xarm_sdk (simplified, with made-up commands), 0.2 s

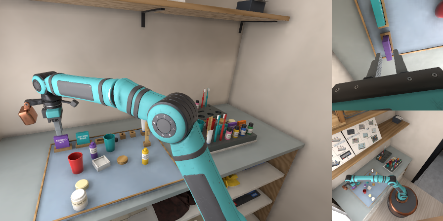R 726 530 113, 0 0 -100, -100 1 0, 28. Camera -88 405 557, 81 -41 -42, -43 -90 5
arm.set_servo_cartesian([726.2, 530.5, 113.4, -180.0, -0.1, -90.4])
arm.set_gripper_position(214)

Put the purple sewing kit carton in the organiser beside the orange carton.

arm.set_servo_cartesian([726.1, 530.5, 113.5, -180.0, -0.1, -90.4])
